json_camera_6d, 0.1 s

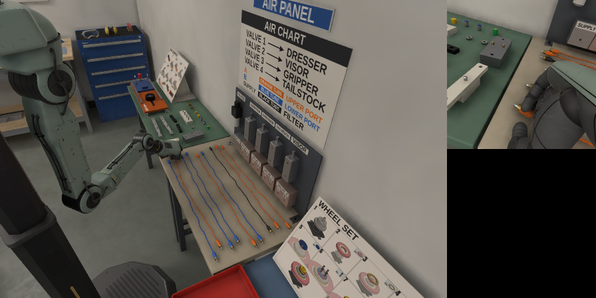R -279 36 1408, -15 50 85, 92 -25 31, 9, tips 22 36 128, 23 77 131, 8 53 90, -13 48 80. Base. Camera 889, 1 -80 -60
{"arm": {"position": [-0.279, 0.036, 1.408], "rotation": [-0.368, -0.827, 0.425, 0.917, -0.249, 0.311], "gripper": 0.009, "thumb": [0.022, 0.036, 0.128], "index": [0.023, 0.077, 0.131], "middle": [0.008, 0.053, 0.090], "ring": [-0.013, 0.048, 0.080]}, "base": [0.000, 0.000, 0.000]}

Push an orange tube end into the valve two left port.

{"arm": {"position": [-0.279, 0.044, 1.413], "rotation": [-0.363, -0.825, 0.432, 0.917, -0.234, 0.323], "gripper": 0.014, "thumb": [0.022, 0.036, 0.128], "index": [0.021, 0.085, 0.136], "middle": [0.007, 0.053, 0.089], "ring": [-0.013, 0.048, 0.080]}, "base": [0.000, 0.000, 0.000]}
